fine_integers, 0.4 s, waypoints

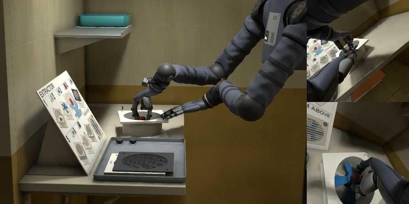R 564 -203 63, 0 -1 -100, 71 -70 1, 38, tips 15 20 124, 24 73 125, 6 74 125, -10 40 66, -21 40 59. L 391 -157 37, 19 -17 -97, -92 30 -23, 30, tips 56 -104 74, 26 -143 97, 4 -153 102, -18 -144 97, -40 -123 85. Camera 710 1783 563, -9 -97 -21, -100 9 1
56410,-20286,6274,28945,12047,-13,3808,1462,2031,12439,2372,7321,12532,593,7356,12534,-978,4031,6583,-2101,3956,5931,39073,-15677,3657,-17831,24924,-3799,2972,5564,-10357,7448,2642,-14329,9695,418,-15328,10177,-1762,-14445,9696,-3971,-12313,8521

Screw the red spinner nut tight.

56422,-20496,6164,24775,19255,-48,3784,1407,2024,12443,2369,7315,12534,590,7347,12535,-987,4041,6516,-2072,3958,5931,38853,-15378,2651,-18168,25193,-3170,1503,5566,-10353,7451,2651,-14332,9690,219,-13814,11547,-1824,-14162,10172,-3965,-12310,8526
